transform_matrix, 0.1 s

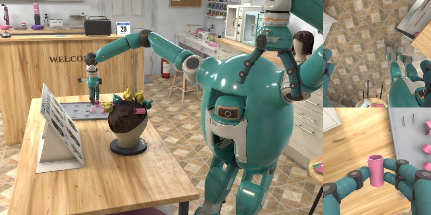R 242 -746 140, -9 -10 -99, -76 -63 13, 16, tips 0 -18 144, 12 16 146, -12 16 146. L 468 316 496, 0 0 -100, 0 -100 0, 126, tips 0 75 145, 12 -74 147, -12 -74 147. Base. Camera 1256 673 722, -69 -64 -34, -68 73 2
right matrix: 0.643 -0.761 -0.087 0.242 -0.765 -0.635 -0.105 -0.746 0.024 0.134 -0.991 0.140; gripper: 0.016; thumb: 0.000 -0.018 0.144; index: 0.012 0.016 0.146; middle: -0.012 0.016 0.146
left matrix: 1.000 0.001 -0.002 0.468 0.001 -1.000 0.001 0.316 -0.002 -0.001 -1.000 0.496; gripper: 0.126; thumb: 0.000 0.075 0.145; index: 0.012 -0.074 0.147; middle: -0.012 -0.074 0.147
base: 0.000 0.000 0.000

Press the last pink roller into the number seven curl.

right matrix: 0.643 -0.761 -0.087 0.242 -0.765 -0.635 -0.104 -0.747 0.024 0.133 -0.991 0.139; gripper: 0.002; thumb: 0.000 0.011 0.129; index: 0.012 -0.009 0.135; middle: -0.012 -0.009 0.135
left matrix: 1.000 0.001 -0.001 0.468 0.001 -1.000 0.003 0.315 -0.001 -0.003 -1.000 0.496
base: 0.005 0.008 -0.005
